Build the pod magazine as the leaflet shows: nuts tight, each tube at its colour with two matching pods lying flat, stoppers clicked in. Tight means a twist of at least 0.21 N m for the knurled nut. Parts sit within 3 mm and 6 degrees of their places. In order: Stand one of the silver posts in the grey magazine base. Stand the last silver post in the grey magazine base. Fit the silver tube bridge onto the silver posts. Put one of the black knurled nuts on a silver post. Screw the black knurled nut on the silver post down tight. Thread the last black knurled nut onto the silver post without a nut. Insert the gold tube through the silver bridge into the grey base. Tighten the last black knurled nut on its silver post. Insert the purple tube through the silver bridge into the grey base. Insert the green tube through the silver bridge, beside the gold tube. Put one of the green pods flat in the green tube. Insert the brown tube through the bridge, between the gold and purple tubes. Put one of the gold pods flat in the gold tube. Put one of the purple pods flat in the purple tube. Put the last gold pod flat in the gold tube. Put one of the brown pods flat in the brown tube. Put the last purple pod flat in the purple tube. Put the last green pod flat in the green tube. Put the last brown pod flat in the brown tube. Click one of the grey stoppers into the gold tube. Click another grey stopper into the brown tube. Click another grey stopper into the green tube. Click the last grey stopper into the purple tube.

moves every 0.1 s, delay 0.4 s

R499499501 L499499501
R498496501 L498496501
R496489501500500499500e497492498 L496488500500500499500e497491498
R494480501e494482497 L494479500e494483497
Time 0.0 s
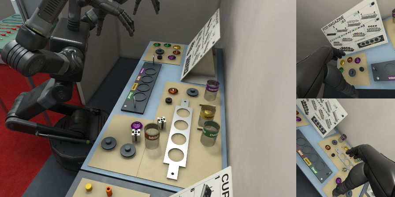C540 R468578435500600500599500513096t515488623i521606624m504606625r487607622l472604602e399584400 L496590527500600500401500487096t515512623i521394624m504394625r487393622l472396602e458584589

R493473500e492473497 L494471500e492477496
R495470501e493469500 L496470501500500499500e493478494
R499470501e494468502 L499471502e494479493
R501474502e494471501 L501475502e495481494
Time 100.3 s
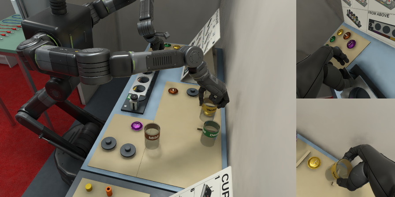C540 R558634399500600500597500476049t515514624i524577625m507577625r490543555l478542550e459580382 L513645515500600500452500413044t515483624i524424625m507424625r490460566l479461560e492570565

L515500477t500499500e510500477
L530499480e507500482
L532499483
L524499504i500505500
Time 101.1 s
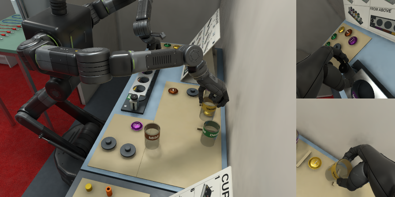C540 R558634400500600500597500476049t515514624i524577625m507577625r490543555l478542550e459581382 L509645511500600500452500412046t515482624i524423625m506419626r490460566l479461560e493569560

L466499485t492493499e508494479
L490499475e512496471
L514500477t500499500e510500477
Rt503546485 L530499480e507500482
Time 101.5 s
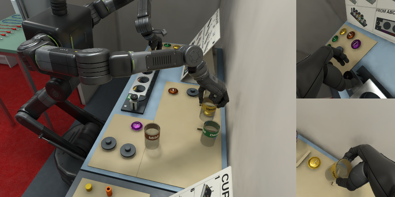C540 R558634400500600500597500476049t516514624i523577625m506577625r490543555l478542550e459581381 L508645520500600499451500413050t522489625i524424625m506424625r490460566l479461560e489571571

L532499484i501506500
L524499504i501505500m501504500
L511498526i500501500m501505499
L490499535
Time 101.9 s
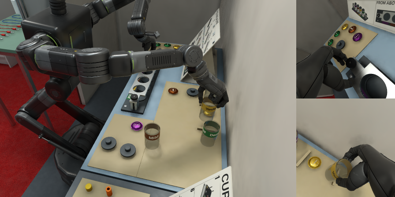C540 R558634400500600500597500476049t517514624i523577625m506577625r490543555l478542550e459581382 L503645515500600501452501412046t514482624i523418626m506423625r490460566l479461560e492569564

Rt502546485 L472499525
L463499503e499496500
L464500485t491496500m500499501e509495479
L488499476t493496500e512496473
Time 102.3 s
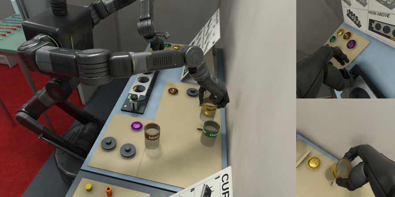C540 R559634399500600500597500476048t516514625i523577625m506577625r490543555l478542550e459581381 L512645515500600500452500413043t515482624i524424626m506424625r490460566l479461560e491570566

L514500477t498499500e510500477
L531500480e507500482
L533499482i502505500
L514498499i502506500m501503499
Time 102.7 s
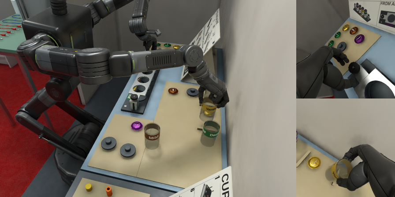C540 R558633400500600500597500476048t515514624i523577625m506577625r490543555l478542550e459580381 L501645518501600500452500413044t517484625i524424626m507424625r490460566l479461560e490569568

L492499517i501502500m501505499
L486499521i500500499
Li499499500
Lm499500500
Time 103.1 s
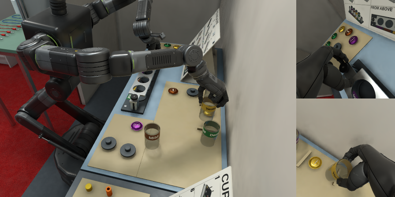C540 R558634400500600500597500476048t514514624i523577625m506577625r490543555l478542550e459581382 L509646511500600500452500412046t515482625i523423626m506419626r490460566l479461560e493569560

hold
L500499499
Lt500494500i500506500m500505500
hold
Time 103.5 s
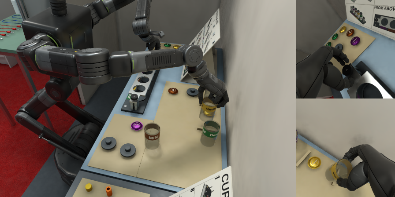C540 R558633400500600500597500476048t514514624i523577625m506577625r490543555l478542550e459581381 L507646517500600500451500413043t515482625i524424625m507424625r490460566l479461560e491570566

L498499500i500506500m500505500
L498499500t500495500i500506500m500505500
Lt500495500i500506500m500505500
Lt500495500i500506500m500505500
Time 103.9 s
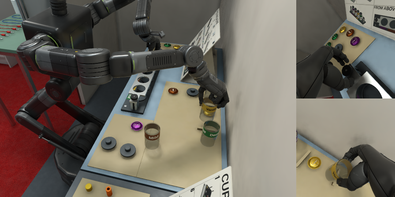C540 R558634400500600500597500476048t514514624i523577625m506577625r490543555l478542550e459581382 L507646516500600500451500413042t515482625i523425626m506425625r490460566l479461560e491570566

Lt500495500i500501500m500505500
Lt501492498i500505499m500504499
Lt502475491i498514495m500511495r500500497l500499498
Lt505461482i497522492m499518491l501500497
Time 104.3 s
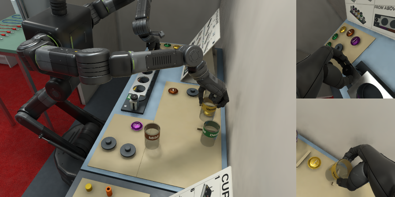C540 R558634400500600500597500476048t514514624i523577625m506577625r490543555l478542550e459581382 L507646516500600500451500413027t515475625i523432626m506432625r490460566l479461560e491570566

L499499500500507500500t505457479i497524491m499520490
L500498500500518500500i497524491r500500497l501500497
L500498500500527500500i497525490m500519491
L500498500500531500500t504458479r500500497l500500498e489500521
L500498500500532500500r500500497l500500498
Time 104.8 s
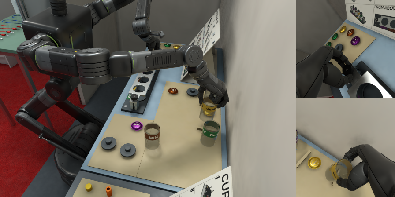C540 R558634400500600500597500476048t514514624i523577625m506577625r490543555l478542550e459581382 L507646516500600500451500413022t515472624i523434626m506435625r490460564l479461558e491570566

L501498499499532499500e483500527
L501498499499532499500t498459479r500499497l500499498
L501498498499533499500
L501498497500533499500e479519535
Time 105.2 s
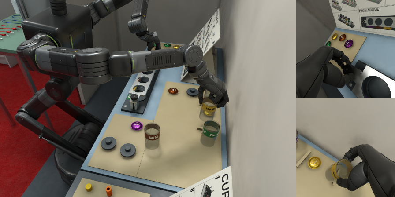C540 R558633400500600500597500476048t514514624i523577625m506577625r490543555l478542550e459581382 L506646517499600500427500432020t520471624i527435625m505437624r491460561l479461555e488570572

L500498497500533499500t494459479m501515492r499499498l500499499
L500498497500533500500
L500498496499534500500t491459479m501514493r499499499l500499499
L499498495499534499500e472522528
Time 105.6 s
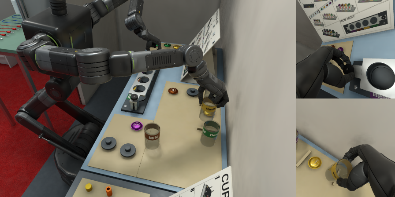C540 R558634400500600500597500476048t514514624i523577625m506577625r490543555l478542550e459581382 L506646517499600500405499469018t523471624i527435625m505438624r491459558l479460553e481572584

L498498495499534499500t487459479r500498499l500499499e474522523
L498498497500527500500
L498498498499515500500
Lt484459479m500513494
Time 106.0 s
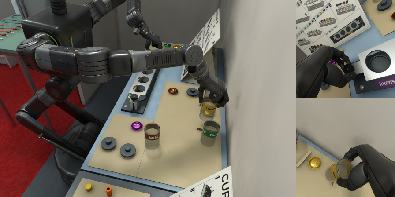C540 R558634400500600500597500476048t514514624i523577625m506577625r490543555l478542550e459581382 L507646518499600501401499511018t527470624i527435625m506439624r490458556l478459552e471579597

Li494521491m500514493
hold
R496498502 L498498499t490467485i495515494m500512495
R482495515501500500500 Lt495489497i500506498m500505498
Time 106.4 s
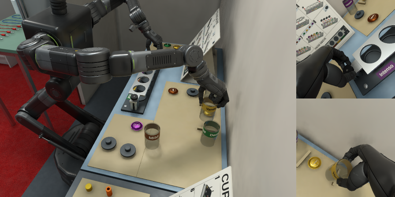C540 R558634400500600500597500476048t514514624i523577625m506577625r490543555l478542550e459581382 L507646517500600500410500544016t528470624i527437625m506439624r490457556l478458551e464585603

R466492529502500499500 Lt501501500i501500500m500501500
R456490537503500499500 Lt500502500i502500500m501499500
R454491538e484482486 Lt499502500i501499500m501498500
R454491539503500500500e486481492 L498499499500501500500t498502500i500499500m501498500
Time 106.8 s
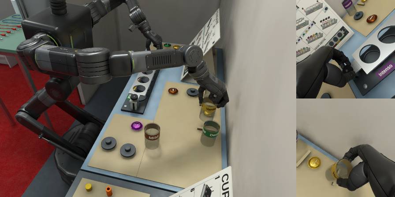C540 R558634400500600500597500476048t514514624i523577625m506577625r490543555l478542550e459580381 L507646516500600500410500544017t527469624i525437625m506437624r490457556l478458551e464585603

R455491538503500500500 Lt497506500i499496499m500495500r500501501l500501501
R455491538503500500500 Lt491513500i499489499m500488500r500501502
R455491538503500500500 L499496498t490516501i497483500m500480500r500502506l501502505
R456490538 L501480498t491517500i498482500m500479500r500501504l501501504
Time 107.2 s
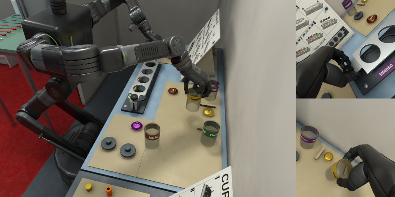C540 R543631414501600503597499476048t514514624i523577625m506577625r490543555l478542550e452574375 L507646517500600500411500545021t529471624i527434626m506436625r490457556l478458551e463585604

R456491539502500500500 L504463497500499500500t495513500i498487500r500502507l501501506
R455490539503500500500 L511456494500496500500i499493500m500494500
R455491538503500500500e501485511 L518460490500493500500r500501504l500501504
R457493536503500500500e503484515 L528472485501490500500t499501500r500500502l500500502e523475477
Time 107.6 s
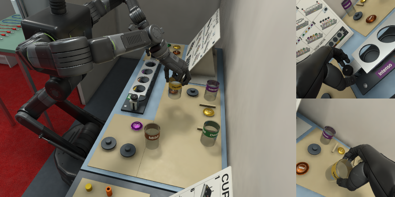C540 R526627430503600506597499476048t514514624i523577625m506577625r490543555l478542550e448568373 L507645517500600500411500545044t521483624i526424625m506424625r490458558l478459552e463585603

R458496536 L535483481501489500500l500500501e528475470
R465504530502500500500 L535496481500489500500e526481472
R472511524 L529504484500490500500
R484511513 L516505491
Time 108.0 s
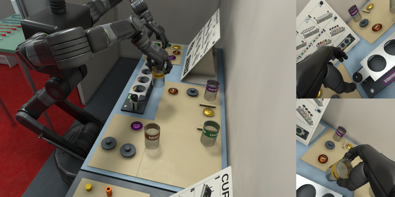C540 R508624445504599510597499475048t514514624i523577625m506577625r490543555l478542550e447563376 L511631515500600499409500541070t516495624i524411625m506410625r490460565l479461558e466579601

hold
R497499500
R498498500501499500500
hold
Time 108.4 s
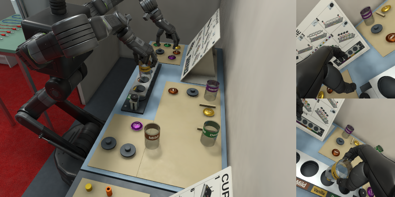C540 R494625458504599512597499475048t514514624i523577625m506577625r490543555l478542550e451559383 L525628508499600500404499527070t515496624i524411625m506410625r490460566l478461559e476572590

L500499499
R499501498t503546485 L500499488500499500500
R499503498 L500499469
R499505498501500500500 L500499453
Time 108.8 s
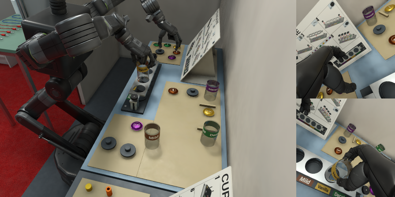C540 R493626460504599513597499476048t514514624i523577625m506577625r490543555l478542550e452559384 L526628507500600500403500526070t515496624i524411625m506410625r490460566l478461559e477571588

R500505498 L501499447e526486453
R499504498 L502498448e522486452
R498503497 L503498449
R497502497 L506498450
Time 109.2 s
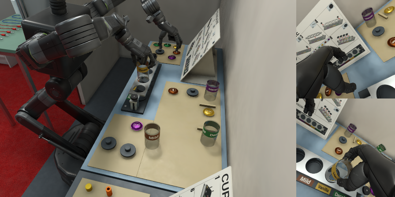C540 R493627460504599513597500476048t513514624i523577625m506577625r490543555l478542550e452560384 L527628502499600500403500525070t515495624i524411625m506410625r490460566l478461559e481570584

R498503497 L510499451
R500503502497500501500 L517499453
R502502510490500502500 L523499456e510503454
R502500512488500502500 L529499462e507504459
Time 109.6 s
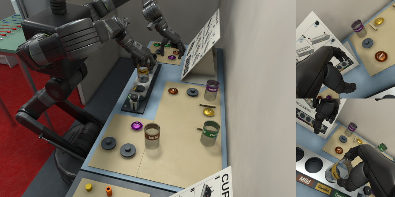C540 R493629459504599514597500476048t513514624i523577625m506577625r490543555l478542550e452561383 L528628481499600500403499525070t515495624i524411625m506410625r490460566l478461559e490565564

R500499509 L535499469
R499499502t506546485 L540499475
R499499500500500500500 L543499479
R499499499 L544499484
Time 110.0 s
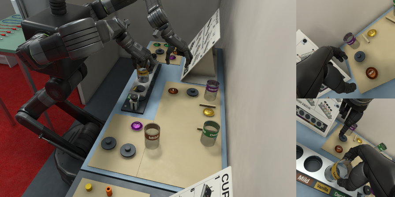C540 R493631459502600509597500476048t513514624i523577625m506577625r490543555l478542550e454560387 L534628461499600501403499525070t515496624i524411625m506410625r490460566l478461559e496566545

L543500488e501516471
L540502491e500516469
L536503493
L531509494500499498500
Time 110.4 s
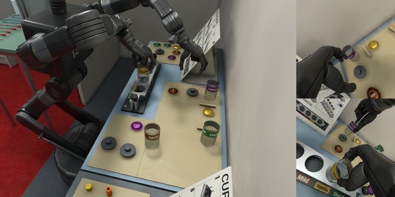C540 R493631461501600502597499476048t513514624i523577625m506577625r490543555l478542550e456559392 L550629450499600501403499525070t515496624i524411625m506410625r490460566l478461559e498570530

L526516495
L517518497
L508510500
hold
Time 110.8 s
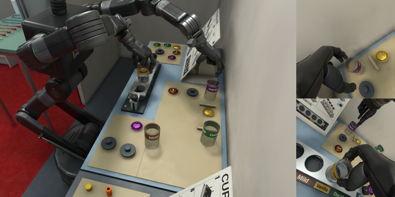C540 R493631461501600502597500476048t514514624i523577625m506577625r490543555l478542550e456559391 L566630445499600500403499525070t515496624i524411625m506410625r490460566l478461559e498577517

L500498502
L499499502
hold
hold
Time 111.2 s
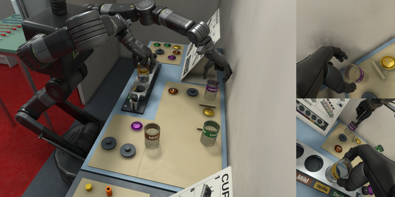C540 R493631461501600502597500476048t514514624i523577625m506577625r490543555l478542550e456559391 L574636443500600500403500524070t515495624i524411625m506410625r490460566l478461559e497585509

R499508501 L498510500
R499518501499500500500 L497519500
R499524501 L498523501
R500522501 L499515501499500500500
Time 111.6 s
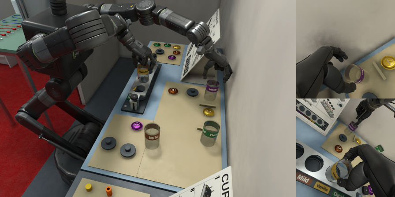C540 R493631461501600502597500476048t514514624i523577625m506577625r490543555l478542550e456559391 L574636444500600500403500524070t515495624i524411625m506410625r490460566l478461559e497585509

R499514500 L499507501
R498506499
R499501499
R500500501
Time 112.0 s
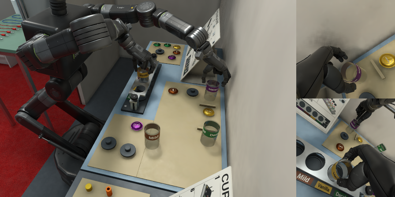C540 R493637461501600502597500476048t514514624i523577625m506577625r490543555l478542550e458562393 L573642444500600500403500524070t515495624i524411625m506410625r490460566l478461559e498588510

hold
R499500502
R498500501
R498500500
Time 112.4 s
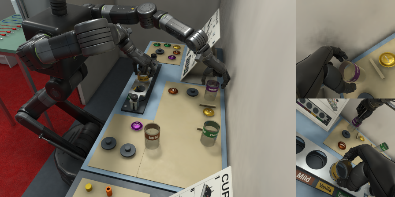C540 R493641461501600502597499476048t514514624i523577625m506577625r490543555l478542550e460564393 L573644444500600500403500524070t515495624i524411625m506410625r490460566l478461559e498589510

R498500499
R499501499
R499502500
R499504500
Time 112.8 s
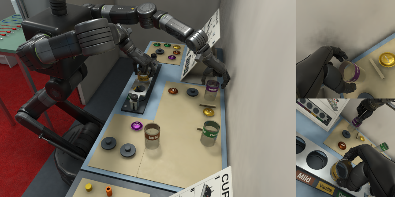C540 R493641461501600501597499476048t514514624i523577625m506577625r490543555l478542550e460564394 L574644444500600500403500524070t515495624i524411625m506410625r490460566l478461559e498589510

hold
R500504500
hold
hold
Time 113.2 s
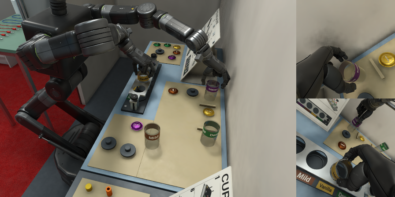C540 R493641461501600502597499476048t514513624i523577625m506577625r490543555l478542550e460564393 L573644444500600500403500524070t515495624i524411625m506410625r490460566l478461559e498589510

hold
R499500499 Lt500494500i500506500m500505500
R499497499
Lt500494500i500506500m500505500
Lt500495500i500506500m500505500
R499498501 Lt500496500i500505500m500505500
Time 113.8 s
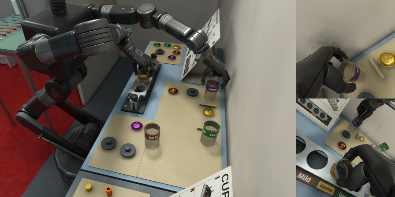C540 R493641462502600502597499476048t514513624i523576625m506576625r490543555l478542550e460565393 L573644444500600500403500524070t515495624i524411625m506410625r490460566l478461559e498589510

Lt500496500i500505500m500505500
Lt500501500i499500500m500505500
Lm500505500
Lt500492500i500504500m500503500
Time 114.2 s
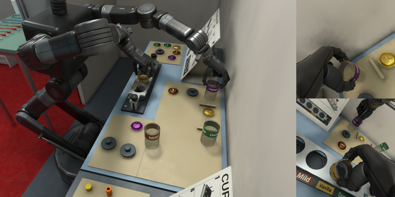C540 R493641461501600502597500476048t514513624i523577625m506577625r490543555l478542550e460564393 L574644444500600500403500524057t515489624i524418625m506416625r490460566l478461559e498589510

Lt501472496i499513499m500509498r500500498l501500498
L498495501t503457488i499521496m500517495r500500497
L499488501t504455485i498522495m500520493l501500497
L499475500t504455484i498525494m500523492r500500497
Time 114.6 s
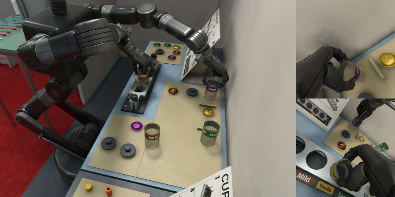C540 R494641461501600502597499476048t514513624i523577625m506577625r490543555l478542550e460564393 L574644444500600500403500524054t515489624i523420625m506421625r490460566l478461559e498589510

L499468500r500500497l500500498e496484494
L498474500l500500498
L498488501r500500497l500500498
hold
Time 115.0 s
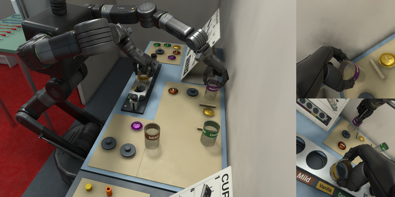C540 R494641461501600502597499476048t514513624i523577625m506577625r490543555l478542550e460564393 L574642444500600500403500524048t515485624i524421625m506421625r490460563l479461557e498588511

Lr500499497l500499498
hold
hold
Lt505455484i496525494r500499498l500499498
